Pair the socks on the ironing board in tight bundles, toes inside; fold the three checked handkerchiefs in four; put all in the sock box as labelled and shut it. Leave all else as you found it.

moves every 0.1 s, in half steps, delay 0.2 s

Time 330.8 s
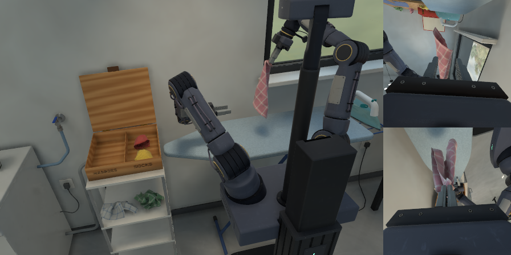C532 R583613562455589498504500400002e637586494 L534667554597504523477500597040e482605491

R502508494506470494500 L506500502502502500500
R502510496505470492500 L506500502
R502510496505470492500 L508502501
R504508494506470494500 L510504501
R504510494506470494500 L510504501
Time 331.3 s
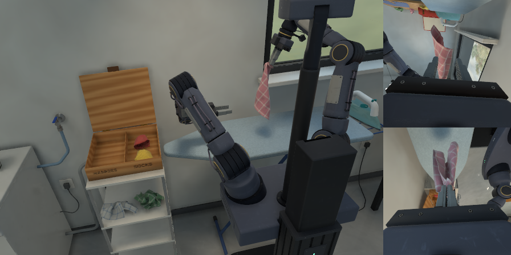C532 R583616562462592492528504404002e634587498 L535668555598503522478499598040e482606492

R504510496506470494500 L510502501500502500500
R502512496506470494500 L510502501
R502512496506470494500 L510502503
R502512494506470494500 L512502503
R502510496506470494500 L512504501
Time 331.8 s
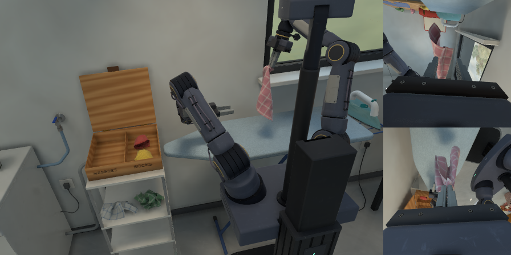C532 R584619561471595488553505416002e632587501 L538669556598503521479500598040e483607494

R504512496505468492500 L512504501
R504512496505470492500 L510504503500502500500
R502512496506470494500 L510502501
R502510496506470494500 L512502501
R502510496506470494500 L510502501
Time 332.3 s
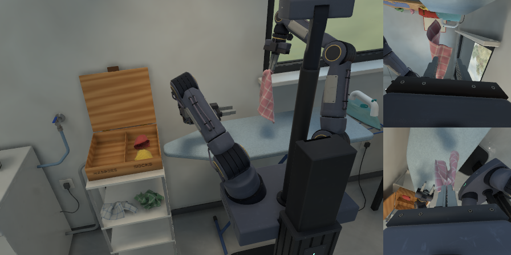C532 R584622561481597485575505434002e630588503 L540670557598503520480500598040e483608495

R502510496506470494500 L510504501
R502510496506470494500 L508504501
R502508496506470494500 L508502501500502500500
R502506496506470494500 L506502502
R502506496506472494500 L506502500
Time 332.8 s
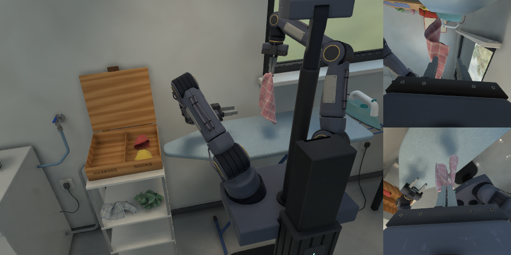C532 R584625560491599486590503457002e629588504 L543671558598503520480500598040e484609497

R504506496506478496500 L506502500
R504506498504484498500
R504504498504488500500 L504502500
R502506498504490500500 L504502500
R504504498504490500500
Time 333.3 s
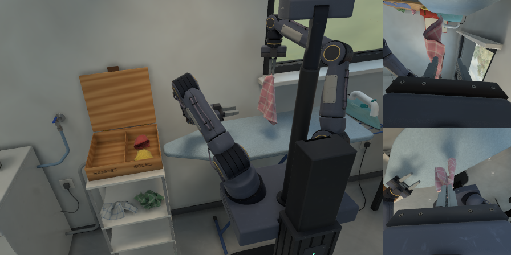C532 R585627560497599489597500476002e629588503 L544672558598503519481500598040e484609498

R504502498502490500500 L502500500
R502500496502494500500
hold
L502498496
hold
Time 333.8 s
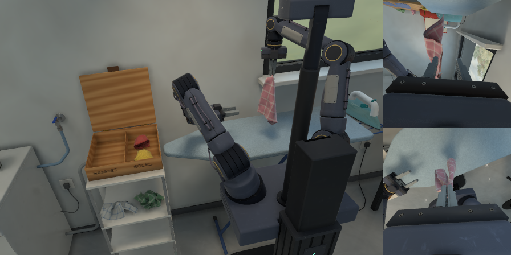C532 R585628560498600492599500484002e630588502 L545673559598503519481500598040e484610498

hold
hold
hold
hold
hold
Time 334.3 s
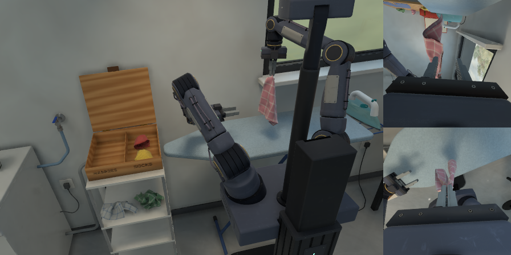C532 R585628560498600492599500484002e630588502 L545672559598503519481500598040e484609498

hold
hold
hold
hold
hold
hold
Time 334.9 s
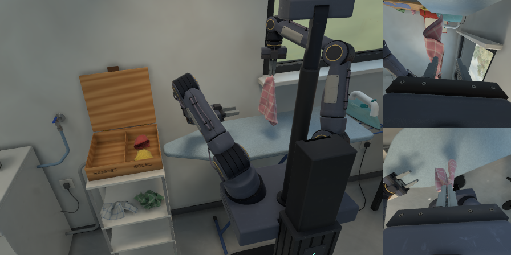C532 R585628560498600492599500484002e630588502 L545672559598503519481500598040e484609498

hold
hold
hold
hold
hold
hold
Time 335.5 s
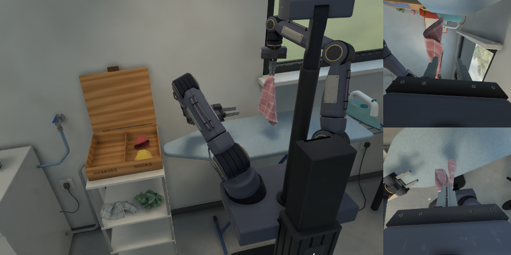C532 R585628560498600492599500484002e630588502 L545672559598503519481500598040e484609498

hold
R502500498500494500500 L506500500500504500488
R502500500500490500500 L510500501500510500500
R502500500500490500500 L514500501500512500500
R502498498500490500500 L514500501498512502500
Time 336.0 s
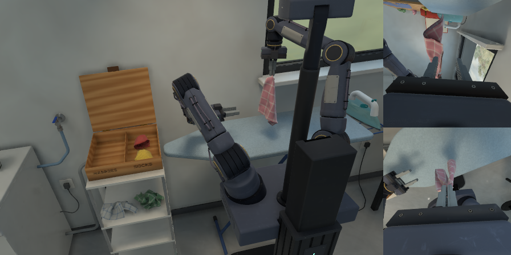C532 R585628560499600492599500488002e630588502 L546673559599503516484500599032e485610500

R502498496500490500500 L514500499500512502500
R502498498500488500500 L514500499500512500500
R502498498500488500500e490500501 L516500499500514500500
R500498498500488500500 L518500499500514500500
R500498496500488500500 L520502498500514500500
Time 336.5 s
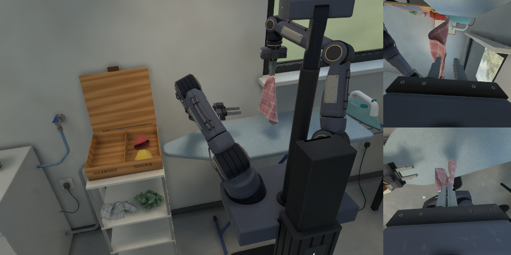C532 R585628560499600491600500497002e630588503 L549673559600504506494500600028e486612503

R502500498500488500500 L518500499500514500500
R502500498500488500500 L518502497500514500500
R500500498500488500500 L518502497500514500500
R500498498500488500500 L518502497500514500500
R502498498500488500500 L518502497500514500500
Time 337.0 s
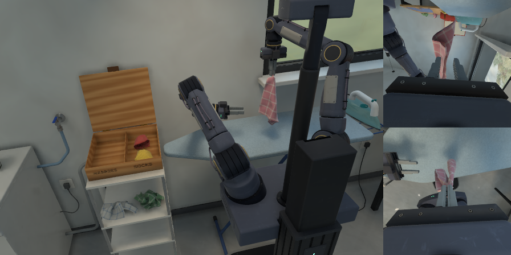C532 R585628560501600491600500509002e629588503 L554674559600504491509500600028e490617508

R502498496500488500500 L518500497500514500500
R500498496500488500500 L518500497500514500500
R500498498500488500500 L518500495500514500500
R500500498500488500500 L516500495500514500500
R502500498500490500500 L514500495500510500500e517510515
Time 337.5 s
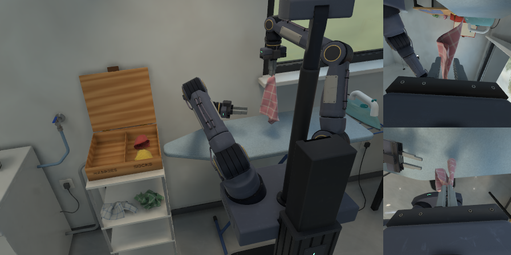C532 R585628560502600491598500520002e629588503 L559674559597504478522501598028e493621513

R502500498500494500500 L514500497500506500500
R502498498500494500500 L512500495502504498500
L510500493502504500500
R500498498500496500500 L510500493500504500500
R500498496502496500500 L512498495500504500500
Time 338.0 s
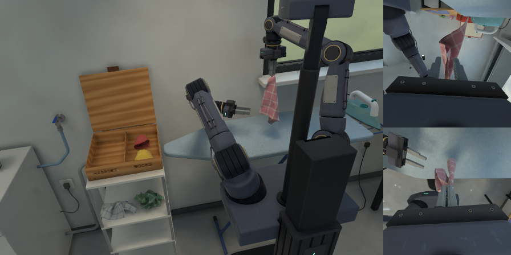C532 R585628560502600491597500526002e629588503 L562675558596504471529500596028e496622515

R500500496502496500500 L508498495
R500498496500498500500
R500498498
hold
hold
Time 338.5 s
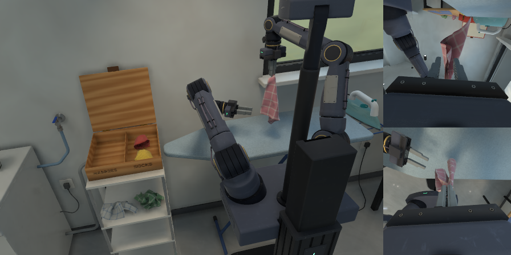C532 R585628560502600492596500528002e629588503 L563675558595504470530500595028e497622516

hold
hold
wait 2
L507506491
L513512485
L517514485
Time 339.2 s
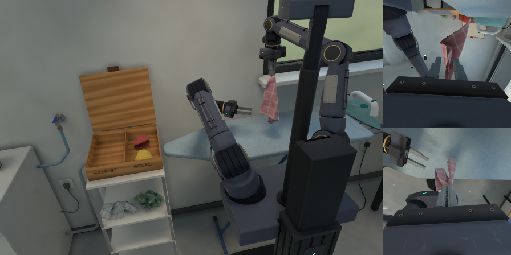C532 R585628560502600491596500528002e629588503 L563675558595504470530500595028e497622516

L517512485
L517510487
L517506487
L517502489
L519500490
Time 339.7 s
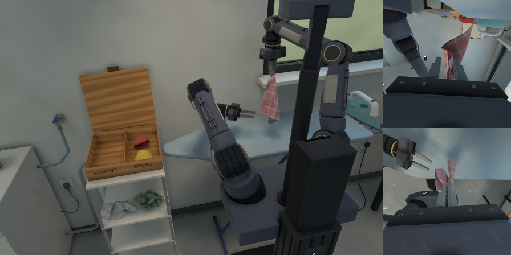C532 R585628560502600491596500528002e629588503 L568678554595504470530500595028e498623516

L521500492
L521500492
L521500492
L519500492
L515498491
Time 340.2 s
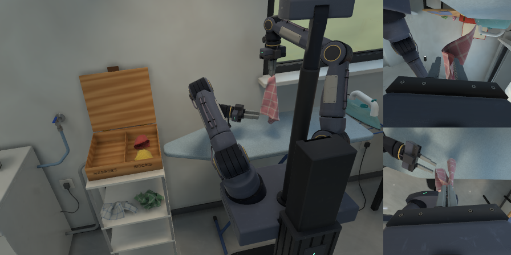C532 R585628560502600491596500528002e629588503 L572679553595504470530500595028e499622516

L509498491
L505498490
L501498486
L497498486
L495498486
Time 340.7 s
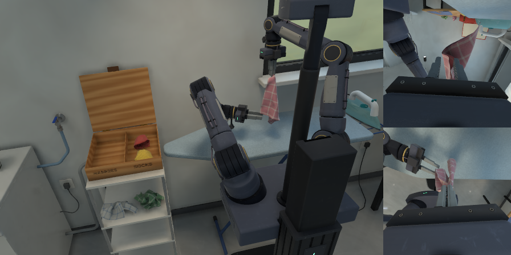C532 R585628560502600491596500528002e629588503 L576679550595504470530500595028e500621516

L497496486e504492498
L499494486
L499492488
L499492490
L499490492
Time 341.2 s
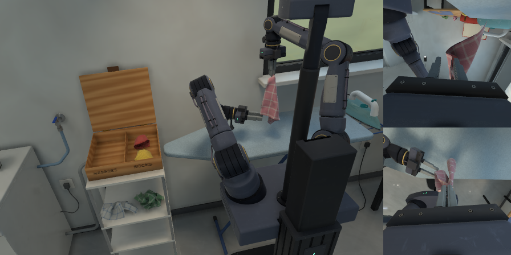C532 R585628560502600491596500528002e629588503 L575678547595504470530500595028e500618514

L502490494
L502490496
L500490496
L500494496
hold
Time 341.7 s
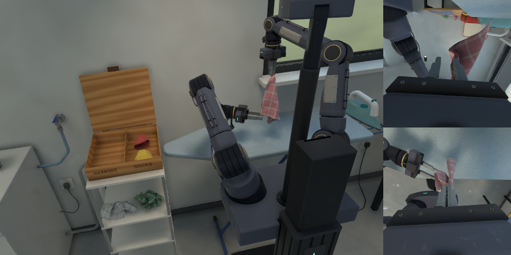C532 R585628560502600491596500528002e629588503 L575676546595504470530500595028e500617513

hold
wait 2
L502498502500500500494
L502498504500500500489
L504498506
L502498504500500500483
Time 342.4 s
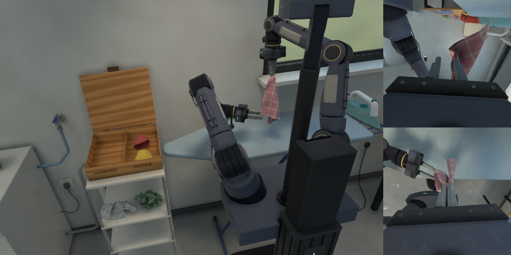C532 R585628560502600491596500528002e629588503 L575675546595504470530500595028e500617513

L502498504
L502500504500500500497
hold
L502498500500500500497
hold
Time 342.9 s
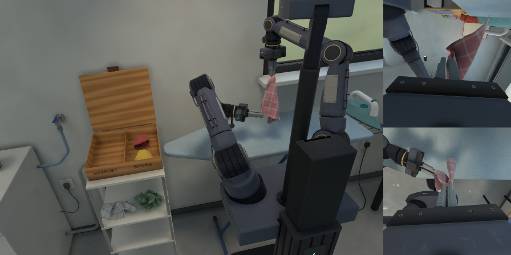C532 R585628560502600491596500528002e629588503 L576676548595504470530500595007e500618514

L500498500
L500500500
hold
hold
hold
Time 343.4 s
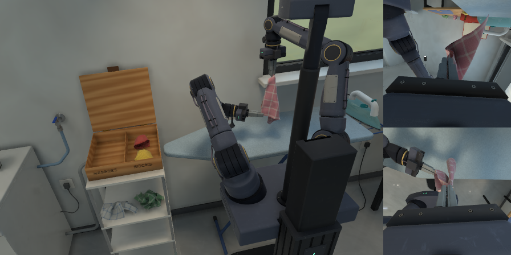C532 R585628560502600491596500528002e629588503 L576676549595504470530500595002e501618514

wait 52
R504502502502508500500 L492496501503496510500
R508504503502516500500 L482494503506492520500
R510506505502518500500 L478492504506490524500
R508506505502518500500 L478494504506490526500
R507506508502518500500 L478492506506490524500
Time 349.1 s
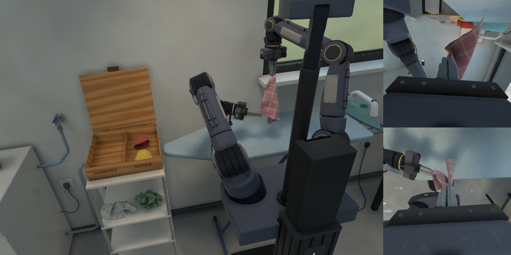C532 R587629561502600492598500519002e630588503 L573675549596515474526501597002e500612510

R507506508502518502500 L476492506506490524500
R507506508502518502500 L478492506506490524500
R506506506502520500500 L479490508506490524500
R505508508504520500500 L479490508506490526500
R505508508504518500500 L477492508504490526500
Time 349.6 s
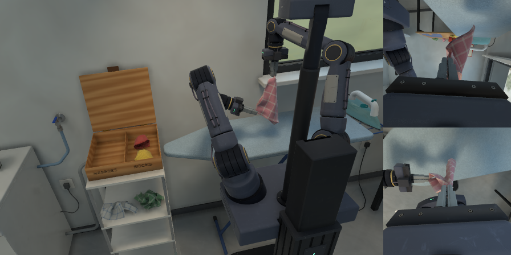C532 R588631564500600494600500502002e630588503 L567673552592537485516500599002e502602500

R507508510502518500500 L477490508504490524500
R505508510502518500500 L479488510502492522500
R503510512502518500500 L477488512502492524500
R505510512502518500500 L475488512502492524500
R505510512504518500500 L477486510500492524500e523484480
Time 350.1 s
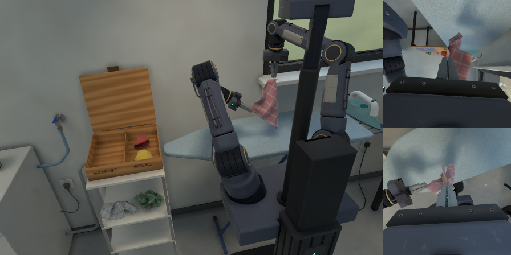C532 R589634567499600496599500485002e630588503 L561670555582557493508500600002e504595493

R503510512504518500500 L477484512500492524500
R503510512502518500500 L477484514500492524500
R501510514502518500500 L475486514502490524500
R501512514502520498500 L475486514502490524500
R501512512504518498500 L477484514502492524500
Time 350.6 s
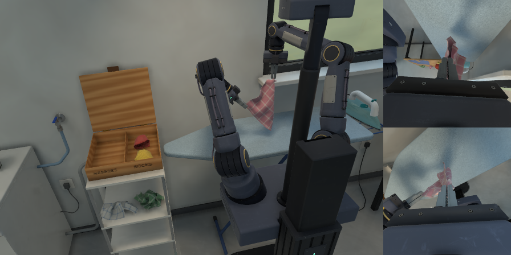C532 R590636570499600498596500471002e630589504 L555667558570572499501501600002e508592488

R499510512504518500500 L479484514500492524500
R499510512502518500500 L481484514500492524500
R499510510502518500500 L481486514500492522500
R499512510500518500500 L481488514498494522500
R497510510500518500500 L483486511498494522500
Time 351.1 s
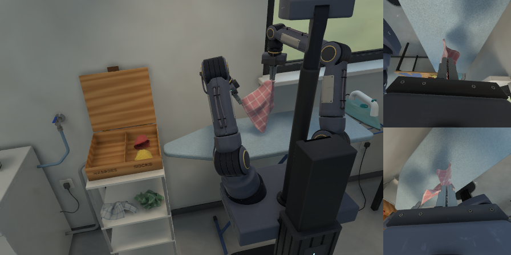C532 R590640575500600500588500453002e628590506 L549663563551586504492500600002e514589485

R497510510500516500500 L483486513498494522500
R495510508500516500500 L483486513498494522500
R495512510500518500500 L483486513498496522500
R495512510502518500500 L485486513498496520500
R497510508502518500500 L485486513498494522500
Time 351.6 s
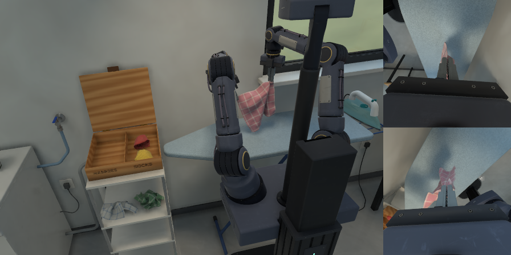C532 R589643578500600500580500440002e626591509 L544660567532595504487500599002e519590487

R495510508500516500500 L485486513496494522500
R493510509500516500500 L487486513496494522500
R493512509500518500500 L485486513498494522500
R493510509500516500500 L487486511498496520500
R494506504500510500500 L492490507499498512500
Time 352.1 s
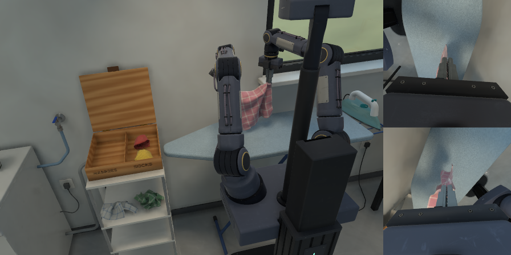C532 R588647581500600500569500428002e624592511 L540656571512599502482500598002e526592492

hold
R500498496
hold
hold
hold
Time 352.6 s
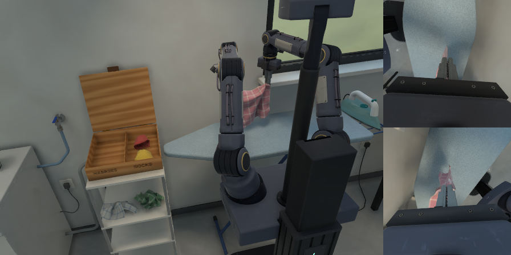C532 R587648582500600500566500425002e623593512 L539655572507600502481500598002e528593493

hold
R498498496
hold
hold
hold
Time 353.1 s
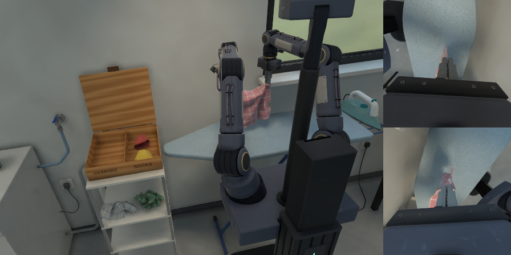C532 R587648582500600500566500425002e623593512 L539655572507600502481500598002e528593493

hold
hold
hold
hold
hold
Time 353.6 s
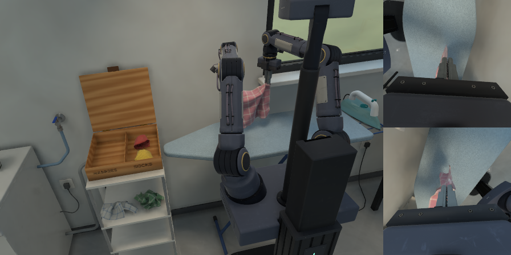C532 R587648582500600500566500425002e623593512 L539655572507600502481500598002e528593493

hold
hold
hold
hold
hold
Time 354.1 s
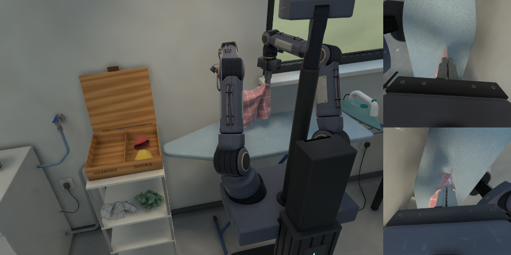C532 R587648582500600500566500425002e623593512 L539655572507600502481500598002e528593493

hold
hold
hold
R501504510500508500500 L495502508500498502500
R500508520500516500500 L491504519498498504500
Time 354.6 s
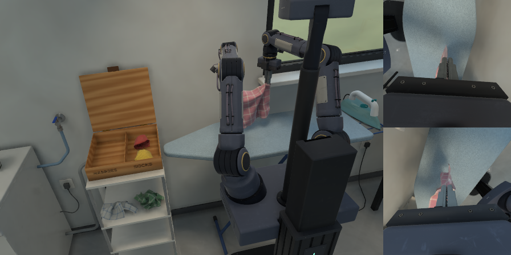C532 R587648582500600500566500425002e623593512 L539655572507600502481500598002e528593493

R500514524500518500500 L492506523498500506500
R501516518500518500500 L493508517
R503516512500518500500 L495510510500500504500e513514517
R503518508502518500500 L494512506500498504500
R502520504502518500500 L498512504500500506500
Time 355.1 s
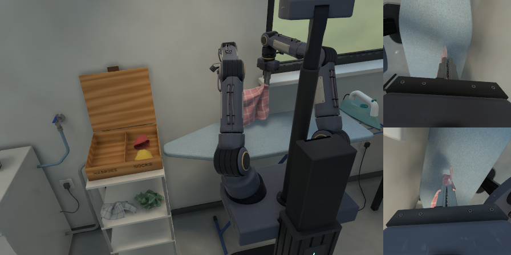C532 R587651587500600500554500416002e621596516 L537657577503600501481500598002e530597498

R502522500500518500500 L496514500498500506500
R502524496500514500500 L500518494
R501526490500512500500 L499522488
R502528480500510500500 L502526480
R504532474500510500500 L504530474
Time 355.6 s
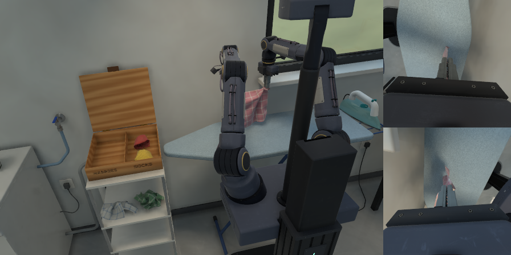C532 R588657588500600500542500409002e621596516 L537662578499600500480500598002e532598499

R505536467500510500500 L505536467
R507538463500510502500 L505540461
R507536459500508500500 L507540459
R509534457500508500500 L507538459
R507534459500510500500 L507536459
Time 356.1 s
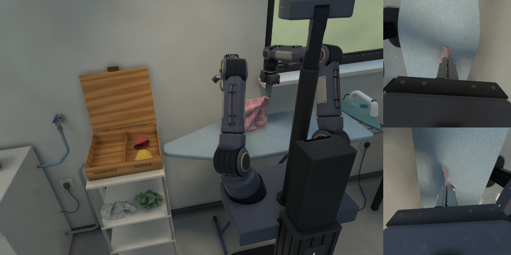C532 R589668579500600500533500406002e625592511 L538672569499600500480500598002e532594493

R507532461500510500500 L507532459
R507528463500508500500 L507528461
R507526461 L507528463
R505524463500504500500 L505524463
R505526461500504500500 L505524461e507492483
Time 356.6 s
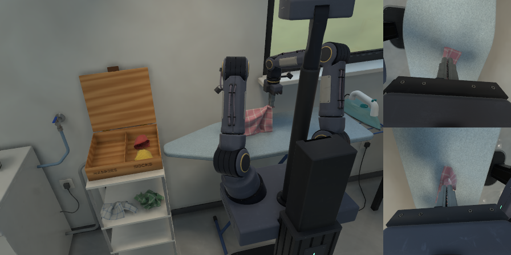C532 R591676569500600500526500404002e628589506 L540681559499600500480500598002e531591488

R507524461500504500500 L507524461
R509522461500504500500 L507524461
R507522461500504500500 L507522461
R505520459500504500500 L507520459
R507520457500504500500 L509520457
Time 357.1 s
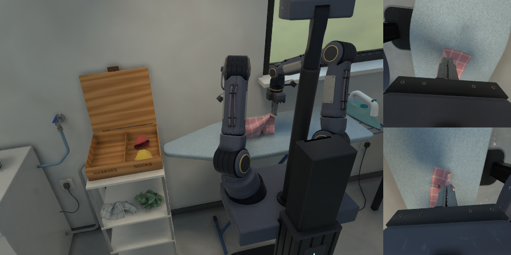C532 R593683560500600500523500403002e631588501 L542688550499600500480500598002e532588483

R509518457500504500500 L509518457
R509518457500504500500 L509518457
R507516459500504500500 L507516459
R504510474 L504510474
hold
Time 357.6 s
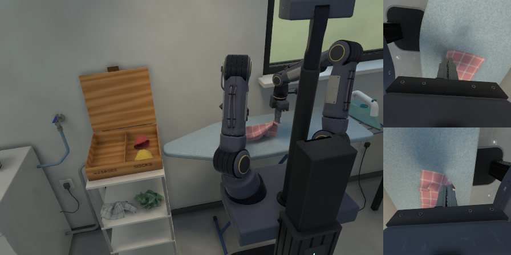C532 R595688550500600500520500402002e633586497 L544693540499600500480500598002e532586479

hold
R500498498
hold
R500496500 L498496500
R497484512500498500500 L495478510
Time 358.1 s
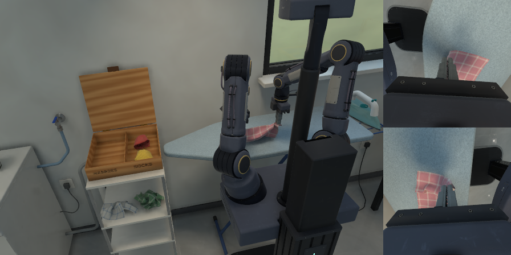C532 R595689548500600500519500402002e634586496 L545694538499600500480500598002e531586478

R496470524500496500500 L494460523
R494464531500494498500 L492452531
R495464533500494498500e487500507 L491452533e498500504
R495464533500494500500 L491454533e500502506
R495462533500494500500 L491452533e501502508
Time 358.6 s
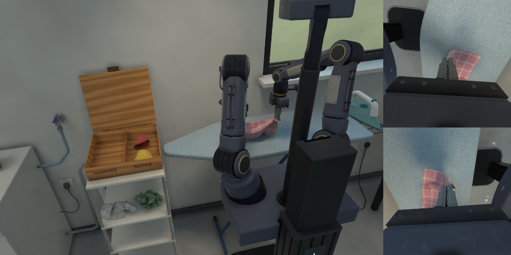C532 R595682554500600500523500403002e633586497 L543685544500600500481500598002e530586478

R495464533500494500500 L491454533e499504510
R493464535502494500500 L491456533500500498500e499506514
R493464537500494500500 L491456535
R493464537500496500500 L491456537
R495466537500496500500 L491456537
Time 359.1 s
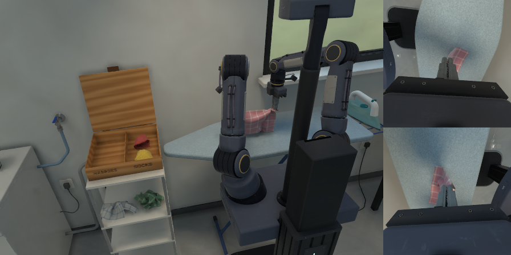C532 R593674563500600500528500404002e631587499 L541674552500600500481500598002e530586480

R493464537500496500500 L491456537
R493464537500496500500 L491460537
R493464539502496500500 L491460539
R493464541502496500500 L489460539
R491464541500494500500 L489458539
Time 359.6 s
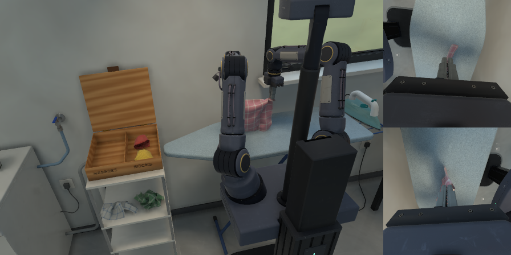C532 R591665573500600499532499405002e627589505 L538663563500600500481500598002e530589486

R491466541 L491460539
R493468539500496500500 L491462539
R496478522 L494476525
hold
hold
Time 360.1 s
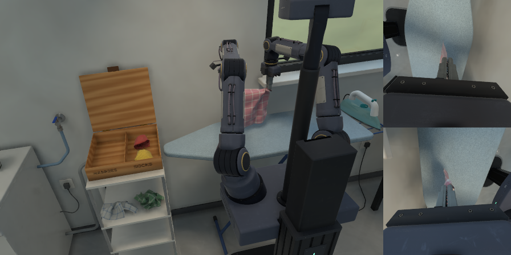C532 R589656585500600499536499407002e622594513 L536652575500600500481501598002e530595496

hold
hold
hold
hold
R500498498
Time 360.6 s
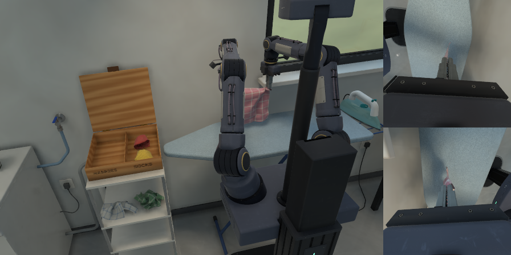C532 R589655585500600499536500407002e622594513 L536652574500600500481500598002e530595496

hold
hold
hold
hold
hold
